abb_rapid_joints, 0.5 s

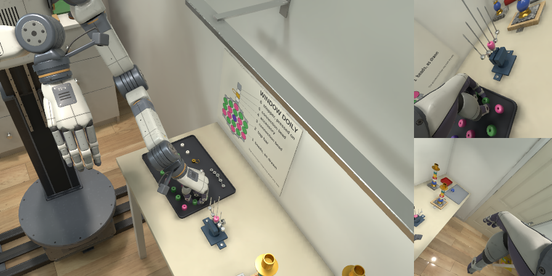R joints 102 2 -81 73 -116 90 -111, 618 91 494, 0 0 -100, 100 0 0, 96, tips 15 -12 123, 21 106 124, 4 106 125, -13 107 122, -28 104 102. L joints 18 18 -12 73 -13 -71 67, 579 380 20, 0 0 -100, -57 -82 0, 5, tips 15 -33 124, 16 -60 125, 6 -44 72, -10 -40 63, -21 -40 57. Torso joints 846. Camera 1181 33 1095, -57 35 -74, 47 88 6
T_ROB_R: MoveAbsJ [101.8,2.0,-81.2,72.9,-116.3,89.6,-110.9], vmax, fine, tool0;
T_ROB_R: g_MoveTo 96.0;
T_ROB_R: Set_thumb [14.9,-12.0,123.1];
T_ROB_R: Set_index [21.1,105.6,124.2];
T_ROB_R: Set_middle [3.9,106.3,125.3];
T_ROB_R: Set_ring [-12.6,106.7,121.6];
T_ROB_R: Set_little [-28.1,104.3,102.2];
T_ROB_L: MoveAbsJ [18.0,18.2,-11.9,73.2,-12.9,-71.5,67.4], vmax, fine, tool0;
T_ROB_L: g_MoveTo 4.6;
T_ROB_L: Set_thumb [14.7,-32.5,124.2];
T_ROB_L: Set_index [16.1,-60.1,125.0];
T_ROB_L: Set_middle [5.9,-44.1,71.8];
T_ROB_L: Set_ring [-9.9,-40.0,63.1];
T_ROB_L: Set_little [-20.9,-39.6,56.7];
Set_torso [846.1];

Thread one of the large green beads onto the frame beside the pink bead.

T_ROB_R: MoveAbsJ [101.8,2.0,-81.2,73.0,-116.3,89.6,-110.9], vmax, fine, tool0;
T_ROB_L: MoveAbsJ [18.7,19.4,-11.0,79.3,-10.8,-76.9,63.5], vmax, fine, tool0;
T_ROB_L: g_MoveTo 0.0;
T_ROB_L: Set_thumb [15.7,-43.1,121.5];
T_ROB_L: Set_index [17.1,-50.0,122.0];
T_ROB_L: Set_middle [6.0,-44.4,66.5];
T_ROB_L: Set_ring [-9.8,-40.5,57.9];
T_ROB_L: Set_little [-21.0,-40.7,52.9];
